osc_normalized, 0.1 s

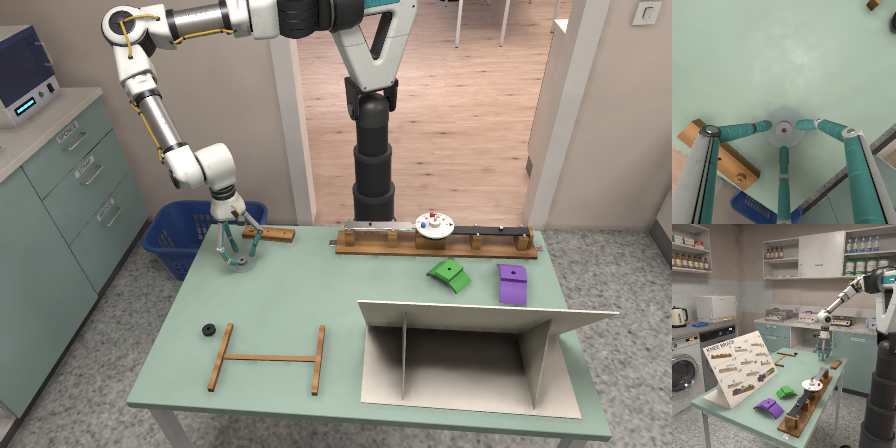R 214 -486 32, 0 0 -100, -25 -97 0, 42, tips 0 -27 199, 24 14 199, -24 14 199. Base. Camera 1171 -495 877, -74 22 -64, 34 94 -7

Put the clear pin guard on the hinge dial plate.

[0.000, -0.001, -0.022, 0.000, 0.000, 0.000, 0.53, 0.000, 0.000, 0.000, 0.000, 0.000, 0.000, 0.000, 0.000, 0.000, 0.000, 0.000, 0.000]
